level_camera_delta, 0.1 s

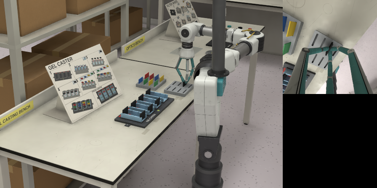R 261 1010 2440, 0 100 0, 89 0 -46, 0, tips 0 -9 198, 4 3 198, -3 3 199. Base. Camera 1953, 1 41 91, 100 -1 0

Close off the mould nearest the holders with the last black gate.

R500481500500500500540t500526489i469481482m530481482 B500500500
